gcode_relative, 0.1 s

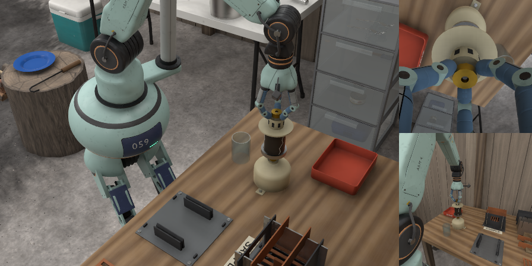R 406 227 251, 0 1 -100, -98 -22 0, 26, tips 0 -20 146, 18 11 146, -19 10 147. Base. Camera 1109 -491 989, -65 43 -63, 58 81 -4

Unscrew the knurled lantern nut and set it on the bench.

G91 G1 X0.7 Y-0.1 Z0.0 A-0.1 B0.2 C0.8 S10.6
